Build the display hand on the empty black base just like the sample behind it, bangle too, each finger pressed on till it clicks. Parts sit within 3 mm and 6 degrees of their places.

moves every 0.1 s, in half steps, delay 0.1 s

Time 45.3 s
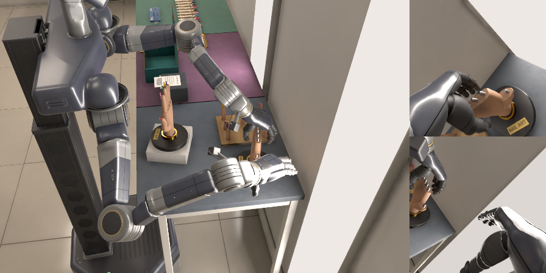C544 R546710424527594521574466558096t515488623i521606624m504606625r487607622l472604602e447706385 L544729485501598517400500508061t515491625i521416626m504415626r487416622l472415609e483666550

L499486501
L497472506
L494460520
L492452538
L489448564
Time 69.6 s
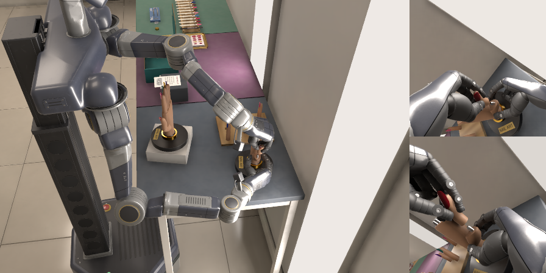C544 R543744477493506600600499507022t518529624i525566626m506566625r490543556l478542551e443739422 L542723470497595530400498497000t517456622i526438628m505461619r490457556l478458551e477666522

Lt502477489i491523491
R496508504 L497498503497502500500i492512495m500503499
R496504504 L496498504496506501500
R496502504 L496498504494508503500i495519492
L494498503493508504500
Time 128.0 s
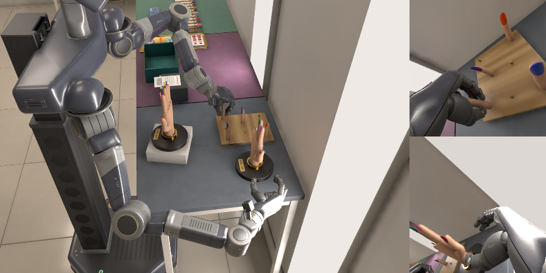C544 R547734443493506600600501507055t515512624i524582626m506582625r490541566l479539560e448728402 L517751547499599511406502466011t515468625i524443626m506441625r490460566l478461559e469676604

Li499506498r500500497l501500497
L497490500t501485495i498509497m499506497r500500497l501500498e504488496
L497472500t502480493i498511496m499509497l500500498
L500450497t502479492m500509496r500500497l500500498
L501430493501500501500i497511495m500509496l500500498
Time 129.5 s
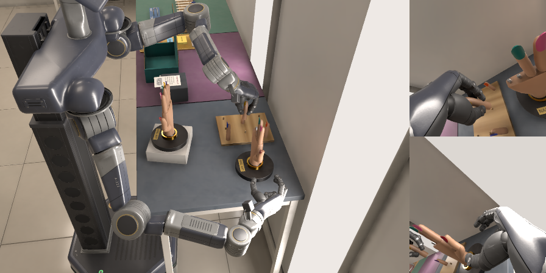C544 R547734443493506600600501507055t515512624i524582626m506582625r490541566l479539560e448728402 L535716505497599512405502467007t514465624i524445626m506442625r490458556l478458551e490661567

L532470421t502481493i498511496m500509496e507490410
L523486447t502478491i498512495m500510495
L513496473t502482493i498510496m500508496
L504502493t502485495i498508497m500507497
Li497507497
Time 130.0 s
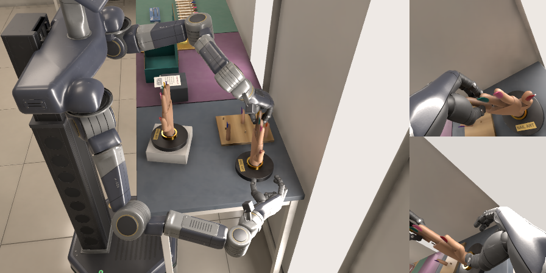C544 R547734443493506600600501507055t515512624i524582626m506582625r490541566l479539560e448727402 L543710487497599512405502468006t514465624i525446625m506442625r489457556l478458551e492659547

hold
L497498503
hold
hold
L499498504
hold
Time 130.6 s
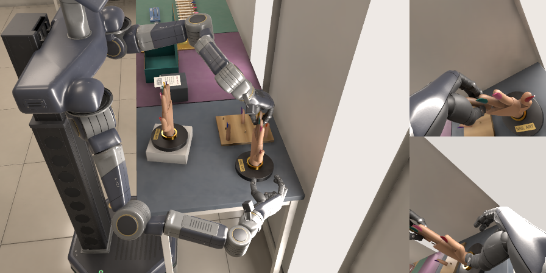C544 R547734443493506600600501507055t515512624i524582626m506582625r490541566l479539560e448727402 L544710487498599512405502468007t515465624i524445625m507442625r489457556l478458551e492659547

hold
hold
L496498499496488499500
L494498494493478499500
L496502496494484500500
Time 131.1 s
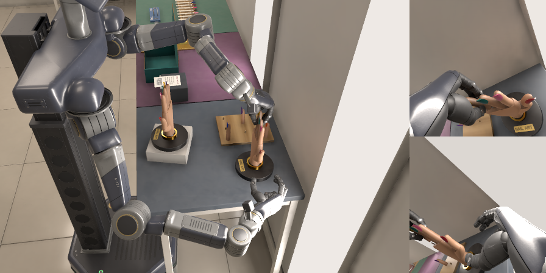C544 R547734443493506600600501507055t515512624i524582626m506582625r490541566l479539560e448727402 L544710486498599510408502462007t515465624i524445625m507442625r489457556l478458551e492660546

L497508500
L497510503
L497512503
L497512503
L497510503
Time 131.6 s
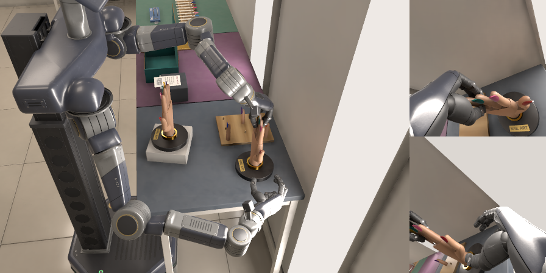C544 R547734443493506600600501507055t515512624i524582626m506582625r490541566l479539560e448727402 L543713486497600508409501458007t515465624i524445625m507442625r489457556l478458551e493661545

hold
hold
hold
L499498499504500499500
L499500499509500497500
L499502499
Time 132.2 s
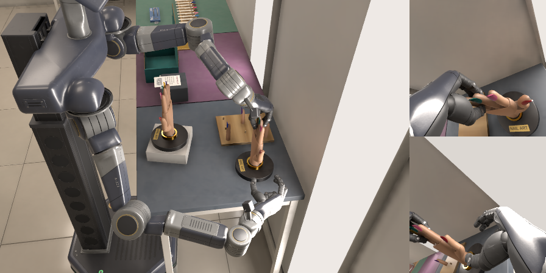C544 R547734443493506600600501507055t515512624i524582626m506582625r490541566l479539560e448727402 L543714486497600509409501458007t515465624i524445625m507442625r489457556l478458551e493662544

L497506500
L497510503
L497512503
L499516501t503483494i498509497m499508496
L499520501t503481493i498510496m499509496e500504497
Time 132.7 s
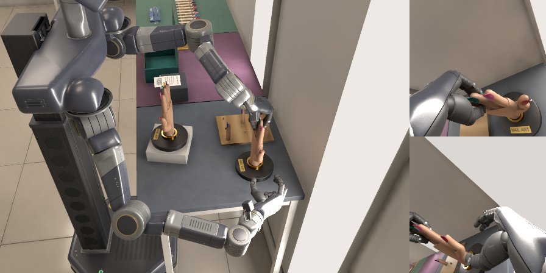C544 R547734443493506600600501507055t515512624i524582626m506582625r490541566l479539560e448727402 L543715485499599512409504458007t514465624i524445625m507442625r489457556l478458551e493663542

L497524503t504478492i498511496m499510496
L497526503500502503500
L499530501t504478492i497510496
L499534501
L497534503
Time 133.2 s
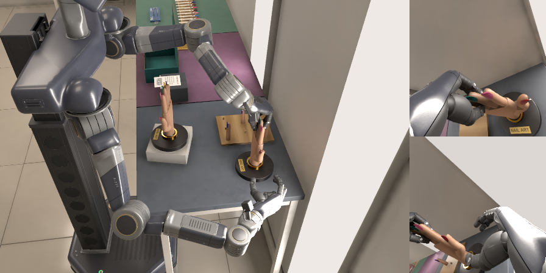C544 R546734443493506600600500507055t515512624i524582626m506582625r490541566l479539560e448727402 L543715485499599512409504458005t513465624i524447625m505442624r489457556l478458551e493663542

hold
hold
L497520503
L497508503
L497500503
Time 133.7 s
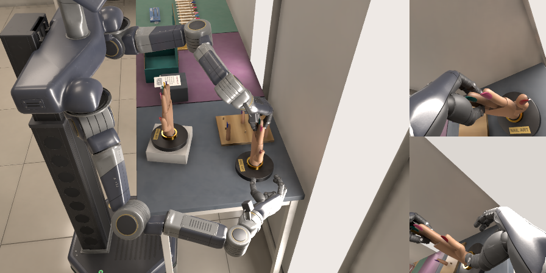C544 R547734443493506600600501507055t515512624i524582626m506582625r490541566l479539560e448727402 L544716485499599512409504459006t513465624i524447625m505441625r489457556l478458551e493663542

L496492504
L496492504
L496492504
hold
Lt502480492m500511495
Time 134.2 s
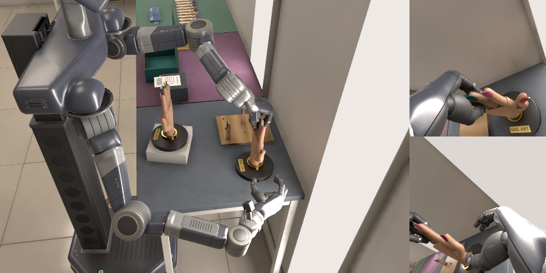C544 R547734443493506600600501507055t515512624i524582626m506582625r490541566l479539560e448728402 L544715485498599512409503459006t514464624i524446625m505441625r489457556l478458551e493662543

hold
hold
L497502503t502486495i498507497m500508496
L497504503t500497499i500502499m500502499
L497504503t500501500i500499500m500499500
Lt500502500i500498500m500498500
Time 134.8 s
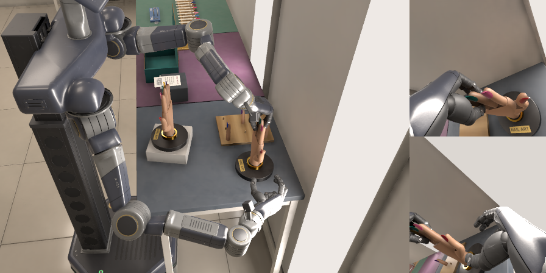C544 R547734443493506600600501507055t515512624i524582626m506582625r490541566l479539560e448728402 L544715485498599512409503459008t514465624i524445625m506440625r489457556l478458551e493663543

Lt500503500i500497500m500497500
Lt500505500i500493500m500495500r500500501l500500501
Lt501512500i500483499m500488500r500501502l501501504
Lt501510500i499485500m500491500r501502506l500501503
Lt501506500i499491500r500501504l501502505
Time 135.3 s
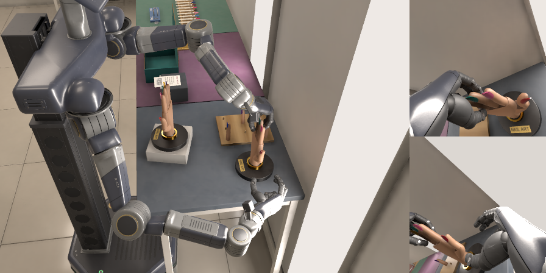C544 R547734443493506600600501507055t515512624i524582626m506582625r490541566l479539560e448728402 L544715485498599512409503459028t514475624i524432625m506430625r490458558l478459553e493663543

L499496501i499499500m501499500r500500502l500500503
L497486503i500501500r500500502l500500503
L496478510l500500502
L492488541496498499500r500500502e501488544
L489504575490496498500r500500502l501500501e500496586
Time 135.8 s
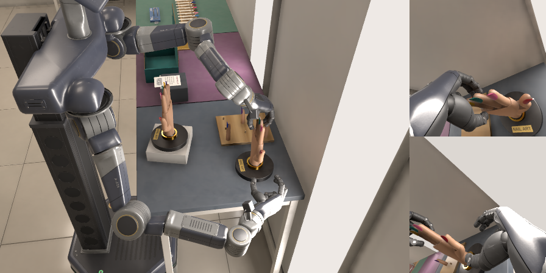C544 R547734443493506600600501507055t515512624i524582626m506582625r490541566l479539560e448728402 L543713487498599512409503459035t515478624i524428625m507428625r490459563l478460558e493662543

L486520600489494500500r500500502l501500501e496510607
L485530610489494500500e486516614
L486536612487494498500r500501501l500501501e476524616
L483538612489494497500r500501501e465524616
L483540612490494498500e455528611
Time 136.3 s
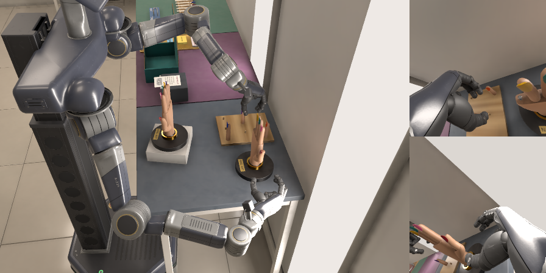C544 R547734443493506600600501507055t515512624i524582626m506582625r490541566l479539560e448728402 L540720514500600501411500453035t515478624i524428625m507428625r490459565l478461560e489664572

L485542613489494500500e446530603
L485538607489494500500e439528595
L486534597490496498500e438520583
L488526571493496499500
L492516544496498499500
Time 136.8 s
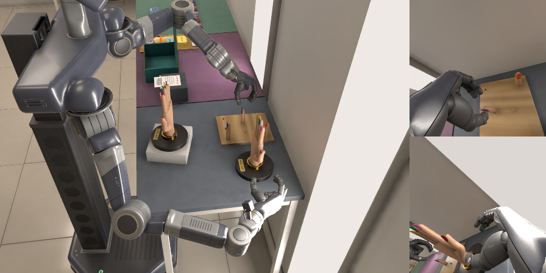C544 R547734443493506600600501507055t515512624i524582626m506582625r490541566l479539560e448727402 L536730542501600491414496449035t515478624i524428625m507428625r490460566l478461560e474671599

L497506520
hold
hold
hold
hold
L499500499
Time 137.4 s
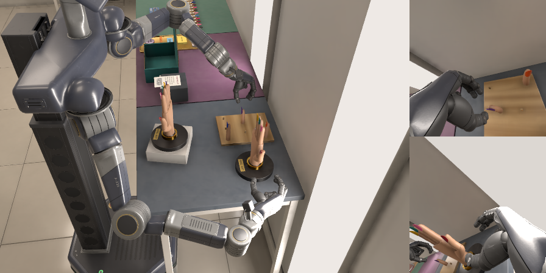C544 R547734443493506600600501507055t515512624i524582626m506582625r490541566l479539560e448727402 L536732545502599490414496449035t515478624i524428625m507428625r490460566l478461560e469672604

hold
hold
hold
R498504516499498499500 L499492487
R498510533497496500500 L500484469
R498516547497494500500 L505474442501502499500e540486458
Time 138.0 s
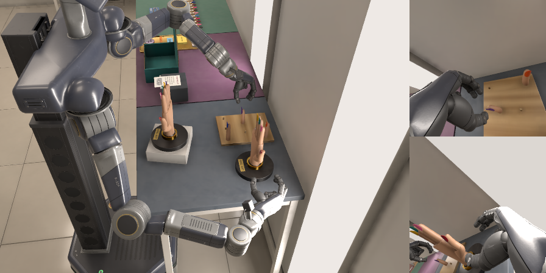C544 R547734444492506599600500508055t515512624i524582626m506582625r490541566l479539560e448728402 L536731544502599490414496449035t515478624i524428625m507428625r490460566l478461560e470672603

R498518552496492499500 L508466422e550482440
R498520555496492499500 L510460410503502500500e555480427
R498518555496494499500 L508460405503504500500e550478423
R497514554496496499500 L510458404501504499500e545478420
R495514552496496499500 L508460408501504499500e539484417
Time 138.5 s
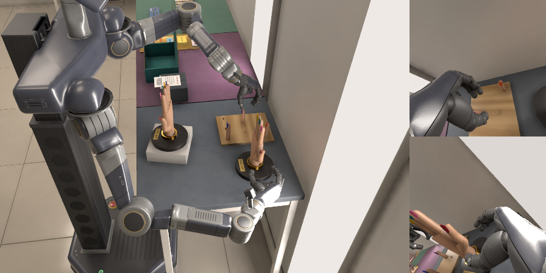C544 R547740458486510598599500514055t515512624i524582626m506582625r490541566l479539560e451729406 L539722523502600491413497451035t515478624i524428625m507428625r490460566l478461560e483667587

R494510548497496500500 L508462414e532484418
R494508545 L507466421500502500500e523486427
R494506542 L506470435500502500500e518488432
R492504541 L505476445e512490444
R492502541 L502480456
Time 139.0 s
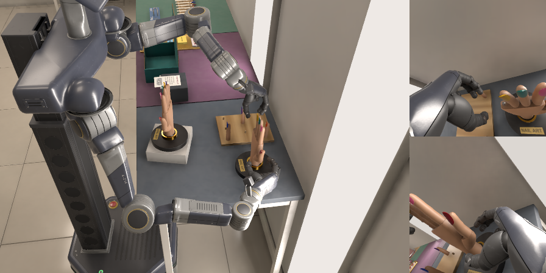C544 R546743471483512598599500517055t515512624i524582626m506582625r490541566l479539560e451731410 L541713501501600493412498453035t515478624i524428625m507428625r490460566l478461560e491663566

R491504539 L502482465
R491502537 L502484470
R493502530 L502488476
R496500518 L499494487
hold
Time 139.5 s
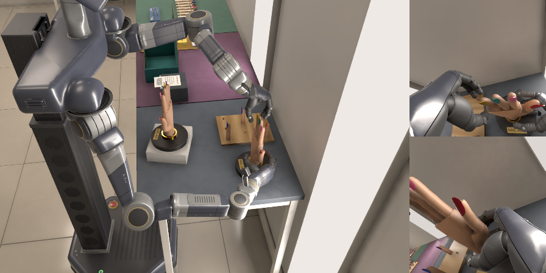C544 R544744480484512598599500517055t515512624i524582626m506582625r490541566l479539560e450733413 L543709491501600492412498453035t515478624i524428625m507428625r490460566l478461560e492661556

L499498501
hold
hold
hold
R499498499
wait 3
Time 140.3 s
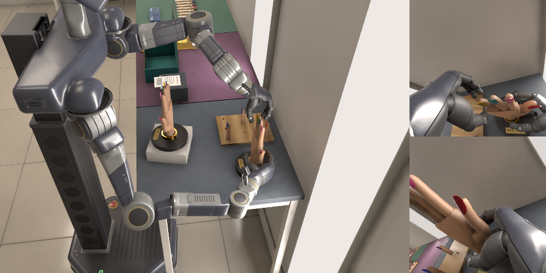C544 R544744481484512598599500516055t515512624i524582626m506582625r490541566l479539560e450733413 L543709490502600492412498453035t515478624i524428625m507428625r490460566l478461560e492661556

Rt500505500i500495500m500495500 L499506499501502499500
R497498503499500499500 L497512494
Rt500505500i500495500m500495500 L499516490
Rt500504500i500494500m500495500 L500516489500502500500
R497500500t500504500i500494500m500495500 L499514490
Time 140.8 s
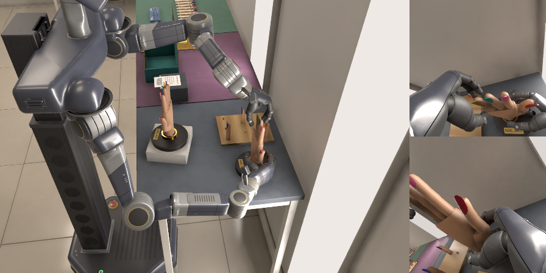C544 R544744481484513598599500517044t515517624i524576626m506576625r490541566l479539560e450733413 L543712488502600493411499454035t515478624i524428625m507428625r490460566l478461560e493662554

Rt500504500i500494500m500495500 L499512493
Rt500504500i500494500m500495500 L497506497
Rt500504500i500497500m500495500
Rt500504500i500499500m500500499
Rt500505500m500501500
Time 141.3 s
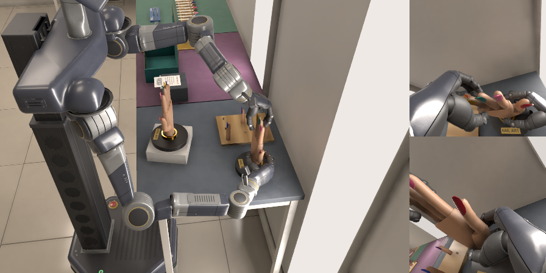C544 R544744481484512598599500516032t515523625i524570626m506570626r490541566l479539560e450733413 L543714486502600493411499455035t515478624i524428625m507428625r490460566l478461560e493664553

Rt500505500 L497498500
Rt500503499i499496499m500498499
Rt501510498i499491498m500493498r500500498l500500498
Rt501517495i499488497m500490497r500500497l501500497
Rt502519495i499487497m500490497
Rt502520494i498487497m499490497r500500497l501501497
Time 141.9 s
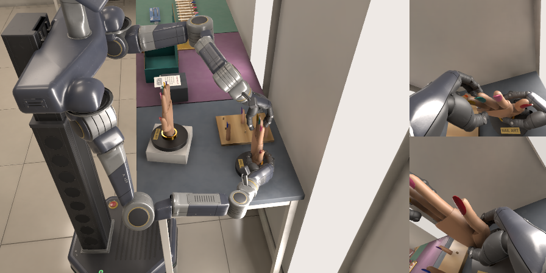C544 R544744481484512598599500516029t515526624i524570626m506570625r490541564l479539558e450733413 L543714486502600493411499455035t515478624i524428625m507428625r490460566l478461560e493664553

R496498501r500500497 L497498503
R494498503l500500498 L496498504
Rr499500497l500500498
hold
Rt502519495r500501497l500501498
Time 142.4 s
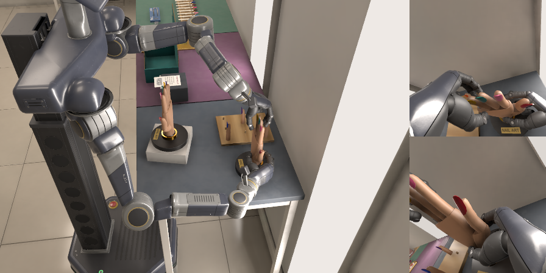C544 R544744481484512598599500516028t515526624i524569626m506570625r490540560l479540554e450734413 L543714487502600493411499455035t515478624i524428625m507428625r490460566l478461560e493664553

hold
L497500500500502500500t500496500i500504500m500505500
Rr499501499l500501499 L496502499503504500500
L496502499503504500500t500496500i500504500m500505500
Lt500496500i500504500m500505500
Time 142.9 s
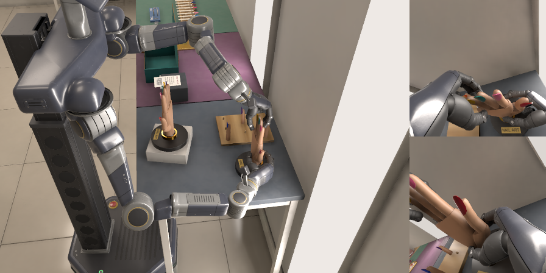C544 R544744481484512598599500516028t515526624i524569626m506570625r490541557l479541552e450734413 L543714486502600494410499456029t515475624i524431625m507432625r490460566l478461560e493664553

Rr500501499 Li500504500m500505500
Lt500497500i500504500m500505500
Lt500496500i500504500m500505500
Lt500496500i500504500m500505500
Lt500496500i500505500m500505500
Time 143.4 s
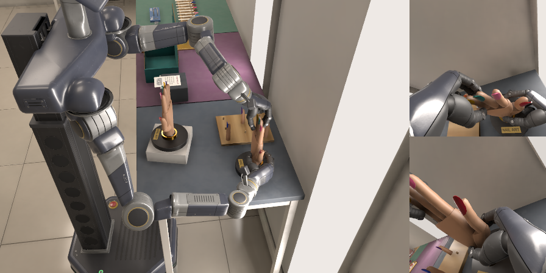C544 R544744481484512598599500516028t515526624i524569626m506570625r490543556l478541551e450734413 L543714486501600495410499457017t515470624i524437625m507439625r490460566l478461560e493664552

Lt500496500i500505500m500501500
Lt500496500i500505500
Lt500501500
Lt500496499i499502499m499505498l501500499
Lt501492497i499503498m499507497r500500497l501500497
Lm500506498
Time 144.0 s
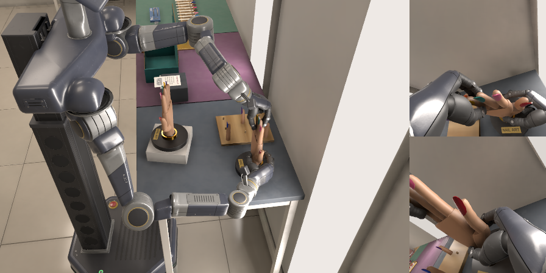C544 R544744481484512598599500516028t515526624i524569626m506570625r490543556l478541551e450734413 L543714486502600495410499457010t515468625i524443626m506441626r490460566l478461560e493664552

Rt503528490i498483495m500486495 Lt501486496i499506498m500507497r500500497l501500497
Rt503531488i498481494m500484494 Lt502479492i498510496m499511495r500500497l501500497
Rt503532488i498480494 L497494503t503476491i498511496m499512494
R497500503 L499488501i497512496m499513494r500500497l500500498
R497502503m499483494 L499484501t503474489i497512495m500514493r500499497l500499498e499488499
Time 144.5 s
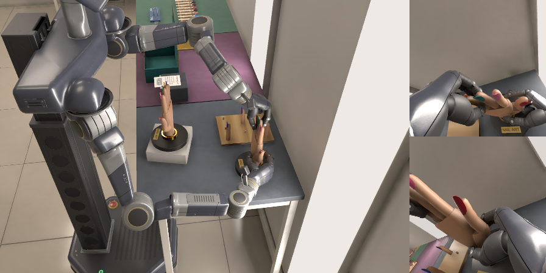C544 R544744481484512598599500516027t515527624i524569626m506569625r490543556l478541551e450734413 L543714486501600495410499457007t515465624i524443625m506443625r490460561l479461555e493664552

R496506504 L499480501499500499500t503472487i497514494m499515492l500499498
R496508504 L497476503t504469485i497516493m499516491r500499498l500499498
R496510504 L499474504t504468485i497517493m499518491
R494512503 L499472504i496518492m501514493r500499498l500499499
R494508506 L497478503
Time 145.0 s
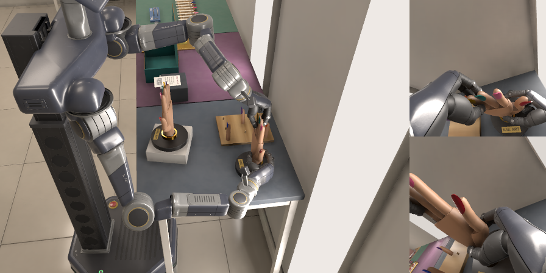C544 R544744481484512598599500516027t516526624i525568626m506569625r490543556l478541551e450734413 L543711486502600494410499457003t516463623i525443626m505446624r490459558l479460552e493662553

R496508504 L497494500
L497498500t505477489i494518493m501507496r499499499l500499499
Lt502490495i497508497m502504498
Lr499498499
Lm502505498r500499500
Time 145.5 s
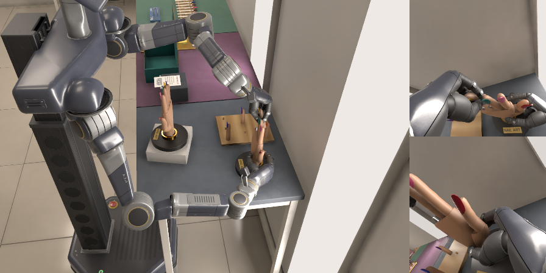C544 R544745481484512598599499516027t516527624i525569626m506569625r490543556l478541551e450734414 L543708486502600494410499457000t515452620i525448624m504452622r490458556l478458551e493661552

Lt502489496i496509497m501507497
L499500501
Lt501489495i495510496m500509496
L499500501t501488494i495512495m500510495
hold
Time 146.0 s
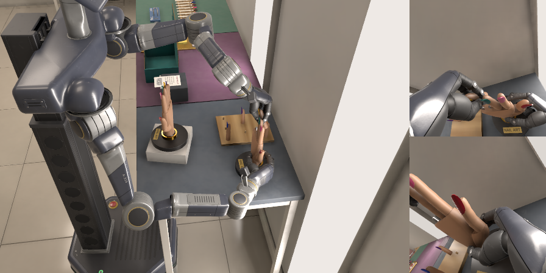C544 R544745481484512598599499516027t516527624i525569626m506569625r490543556l478541551e450734414 L543708486502600494410499457000t516451620i526446625m505449624r490457556l478458551e493661552

hold
R496502504t500529489i497483495m499486495 L499502501t502490495i496511496m502508496
R496496504t500525491i497485495m499488495e503494492 Lt501493497i496509497m502506497
R496496504t499522493i497487496m500490496 L499502501t501495498i496508497m501506497
Rt500519494i498488497m500491497 Lt500497498i496508497m500506497
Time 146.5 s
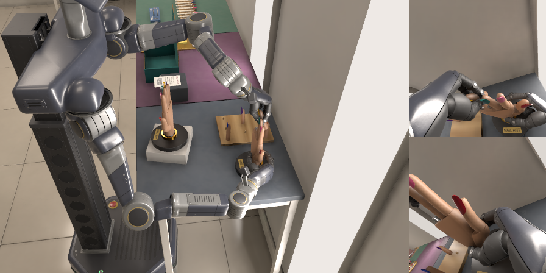C544 R544744481484512598599500516027t515526624i525569626m506569625r490543556l478541551e450733413 L543709486502600494410499457000t517451620i526446625m505449624r490457556l478458551e493661552

R494498503t500518495 L497498503t500498499
Rt500517495i499489497m500492497 Li496507498m501505498
Rt500515496 Lt500499500
Ri498489497 Li496506498
Ri498490498m499492498
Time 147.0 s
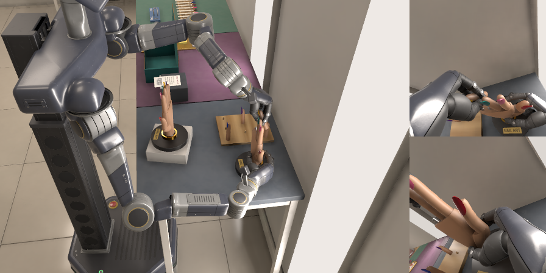C544 R544744481484513598599500516028t515526624i524569626m507569625r490543556l478541551e450733412 L543709486502600494410499457000t516452621i526446626m505449625r490457556l478458551e493661552

Rt500514497 L496496501
Rm500493498 Lm501505498
hold
Rt501514496
hold
L496498510
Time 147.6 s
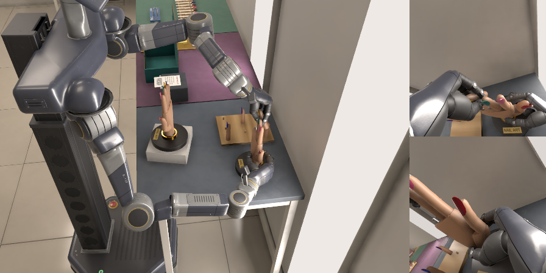C544 R544744481484513598599500516028t515526624i524569626m507570625r490543556l478541551e450733412 L543709486502600494410499457000t516452621i526445626m505448625r490457556l478458551e493661552

L494494523t499500500
L494494540500506503500
L492504552500518506500e492500564
L491520559500530508500e488510579
L491534559500542511500e483524583
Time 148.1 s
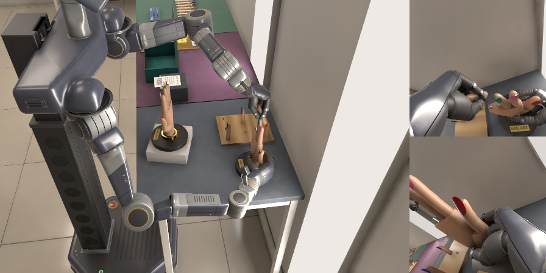C544 R544744481484512598599500516028t515526624i524569626m507570625r490543556l478541551e450733412 L542708492500600494408498460000t516452621i526445626m505448625r490457556l478458551e492661561

L492542555501548516500e479530579
L494546554504552516500e477530570
L494548551505554514500
L492550549507554513500t500499499
L492550547507554513500t500498499i496508497m501506497
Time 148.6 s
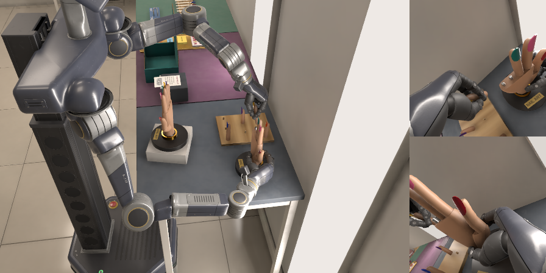C544 R544744481484513598599500516028t515526624i524569626m507570625r490543556l478541551e450733412 L540719507486599499401486501000t516452621i526445626m505448625r490457556l478458551e486668581

L492550547510554513500
L491548548511554511500t500497499e486524522
L491550548513554510500t500496499i496508497m501507497e487520518
L490548547511552509500e490522513
L490546544513550507500e493524507
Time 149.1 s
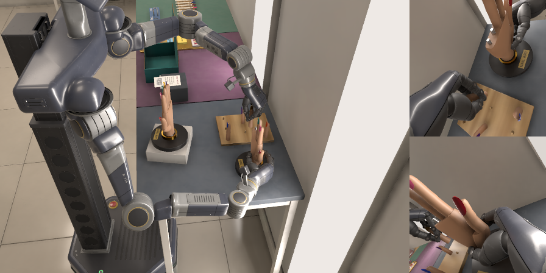C544 R544744481484513598599500516028t515526624i524569626m507570625r490543556l478541551e450733412 L538733520478596517416473547000t516452621i526446626m505449625r490457556l478458551e481676589

L491538537510542504500i496509497e496518504
Rt502513497 L493526524508530503500t500496498
L496512516504516501500
L497504506
hold
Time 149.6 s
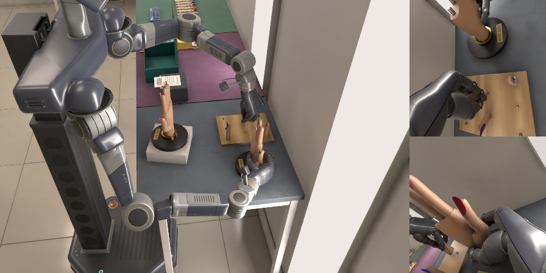C544 R544744481484513598599500516028t515526624i524569626m507570625r490543556l478541551e450733412 L536743530482593533440463571000t516451621i526446626m505448625r490457556l478458551e480680591

L497498500501500499500
hold
hold
L499502496503500500500
L500508494506500497500
